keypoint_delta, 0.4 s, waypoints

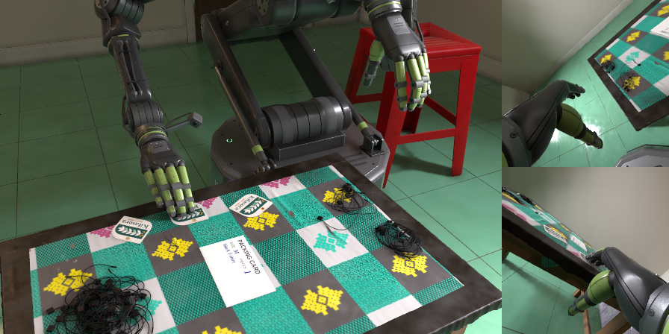R -131 525 652, 23 81 -54, 32 -59 -74, 96, tips 15 -12 123, 21 107 124, 4 108 125, -13 107 122, -28 104 102. L 256 348 779, 0 100 0, -39 0 92, 96, tips 15 12 123, 21 -106 124, 4 -106 125, -13 -107 122, -28 -104 102. Camera 901, 0 55 83, 100 0 0

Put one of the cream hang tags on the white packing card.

R475517543516492474514471491t500500500i500499500m500497501r500500500 L499500499500500501500501501
